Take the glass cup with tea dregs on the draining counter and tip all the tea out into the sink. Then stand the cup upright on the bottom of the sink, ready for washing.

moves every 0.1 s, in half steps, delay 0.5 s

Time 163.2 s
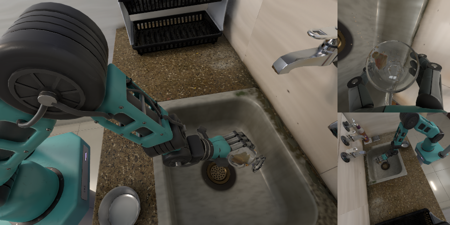C553 R544624302587547515536418544069t500456622i519540623m500540623r481538623

R500500500455476491500
R500500500466482495500
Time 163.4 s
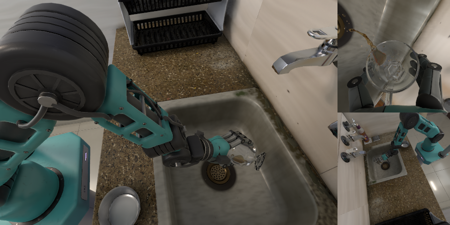C553 R544624301587547515528427563069t500456622i519540623m500540623r481538623

R500498500482490498500
R500498500494496499500
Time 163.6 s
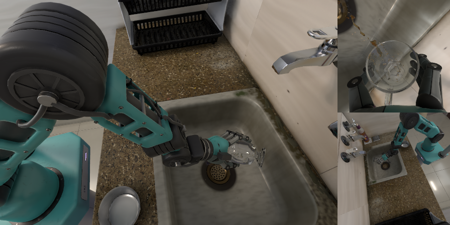C553 R544624301587547515518441579069t500456622i519540623m500540623r481538623

hold
hold
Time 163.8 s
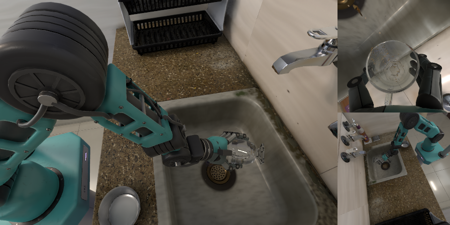C553 R544624302587547515508455589069t500456622i519540623m500540623r481538623

R502502500512506501500
R504506500524514504500
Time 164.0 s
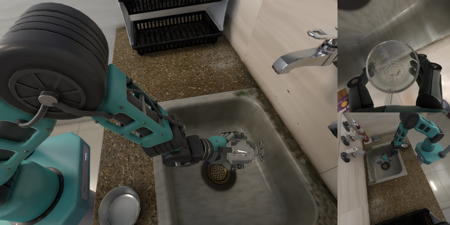C553 R544624302587547515504462593069t500456622i519540623m500540623r481538623

R506512501533520509500
R506514501543524512500
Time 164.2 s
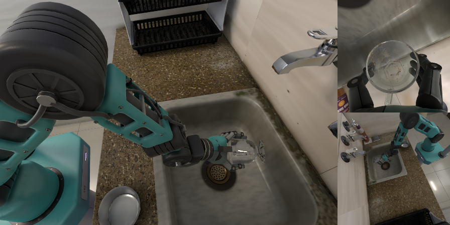C553 R544624301587547515503463593069t500456622i519540623m500540623r481538623

R508516501551530513500
R510516501555534514500
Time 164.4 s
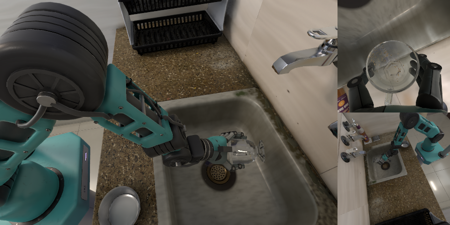C553 R544624302587547516505460591069t500456622i519540623m500540623r481538623

R508518501557534514500
R508518501557534514500
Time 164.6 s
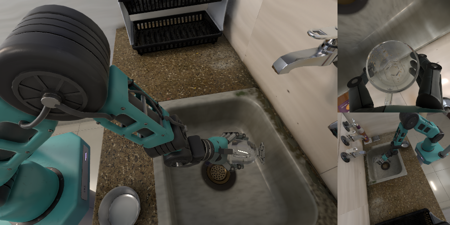C553 R545626302586548515513449585069t500456622i519540623m500540623r481538623

R510520501557536514500
R510520501557536514500
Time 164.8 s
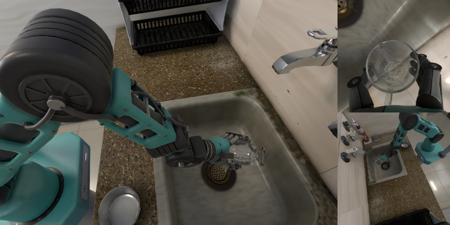C553 R546627302586550515525435572069t500456622i519540623m500540623r481538623

R510518501557538514500
R510518501555538514500
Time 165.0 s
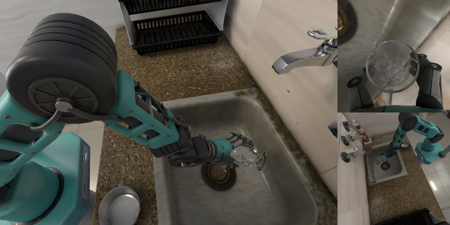C553 R547629302585551515537423553069t500456622i519540623m500540623r481538623

R510518501555538514500
R508518501555538516500
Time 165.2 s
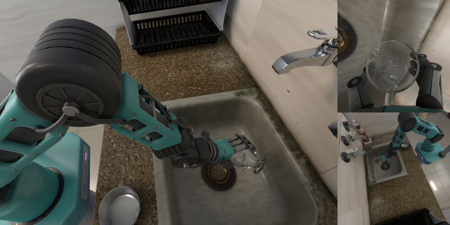C553 R548632302584553515547417529069t500456622i519540623m500540623r481538623

R508518501555538514500
R510518501555540514500
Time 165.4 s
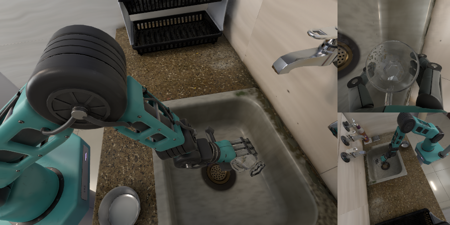C553 R549634302583554514554416504069t500456622i519540623m500540623r481538623

R510518501553540513500
R510518501553540513500
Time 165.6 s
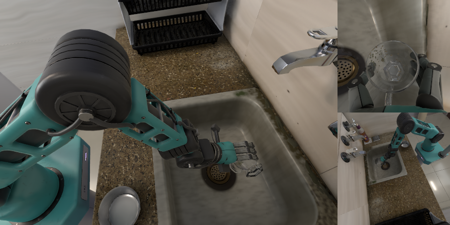C553 R550636302582555514557421479069t500456622i519540623m500540623r481538623

R508520501553542515500
R510518501553542515500
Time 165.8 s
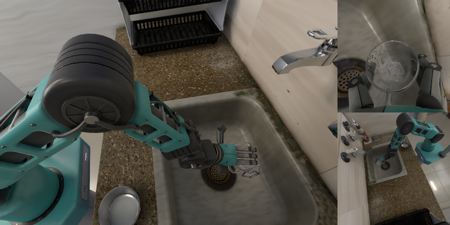C553 R551638302581557514557431455069t500456622i519540623m500540623r481538623

R508518501549540513500
R508520501545538511500
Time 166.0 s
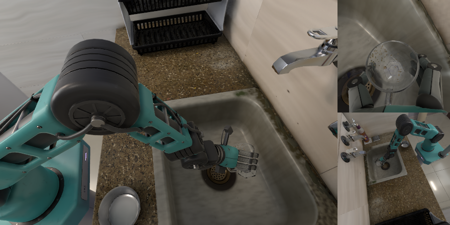C553 R552640302580558514551445434069t500456622i519540623m500540623r481538623

R506532501533526507500
R504540500520516504500
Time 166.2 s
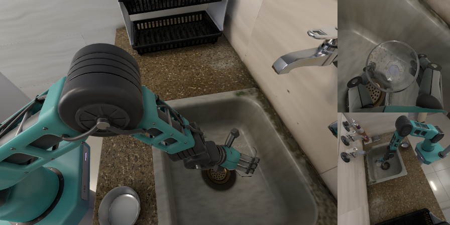C553 R553643302579560513542463417069t500456622i519540623m500540623r481538623

R500536500
R500524502502502500500
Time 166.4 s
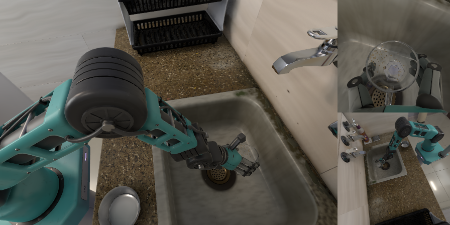C553 R554645302577562513530482406069t500456622i519540623m500540623r481538623

R498512498
hold
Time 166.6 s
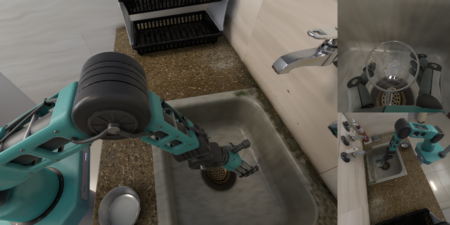C553 R555648303577562513520496402069t500456622i519540623m500540623r481538623

R500500500
hold
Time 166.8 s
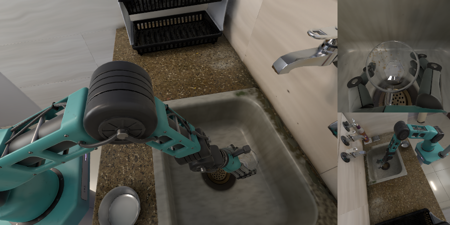C553 R555652303577562513517500401069t500456622i519540623m500540623r481538623

Rt500516500i500492500m500492500r500492500
Rt500505500i500497500m500497500r500497500
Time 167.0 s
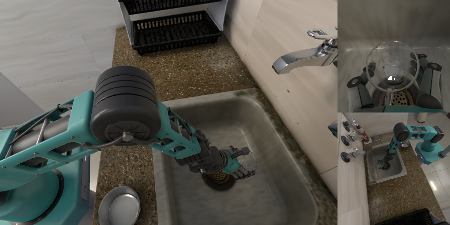C553 R555654303577562513517500401069t500456622i519540623m500540623r481538623

Rt500499500i500501500m500501500r500501500
hold
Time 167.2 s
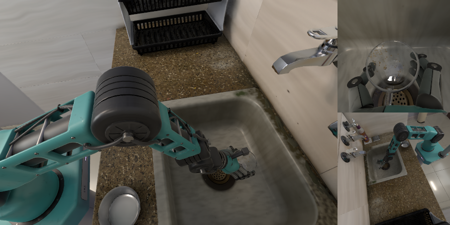C553 R555654303577562513517500401069t500456622i519540623m500540623r481538623

Ri500501500m500501500r500501500
Rt500499500i500501500m500501500r500501500
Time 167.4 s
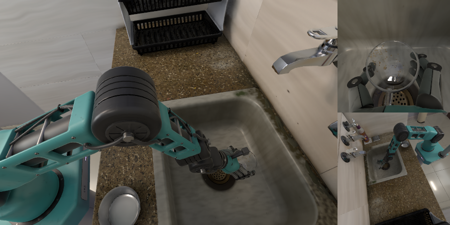C553 R555654303577563513517500401070t500456622i519540623m500540623r481539624

Rt500497500i500503500m500503500r500503500
Rt500494500i500506500m500506500r500508500
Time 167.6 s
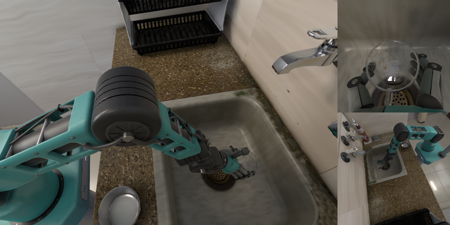C553 R555654303577563513517500401072t500454621i519540623m500540623r481539624

Rt500494500i500508500m500508500r500509500
Rt500496500
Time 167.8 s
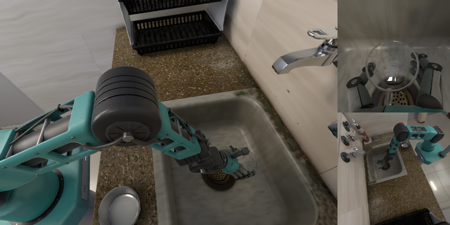C553 R555654303577563513517500401073t500454621i519541623m500541623r481540623

Rt500499500
hold
